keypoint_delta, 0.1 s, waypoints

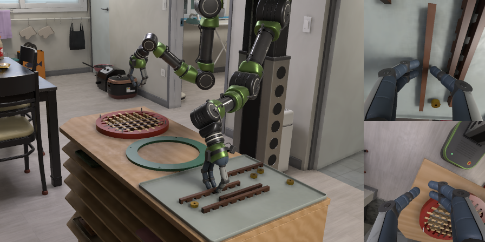R -214 553 2223, 0 100 -1, 91 0 -41, 17, tips 0 -17 145, 12 16 146, -12 16 146. L 129 660 1294, 0 100 0, 56 0 -83, 21, tips 0 20 145, 12 -18 147, -12 -19 147. Base. Camera 1527, 1 32 95, 100 -3 0

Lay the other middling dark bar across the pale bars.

R500500500503500499495500502t500500500i500500500m500500500 L500501500497500504503500495t500496501i500506500m500506500 B500500500
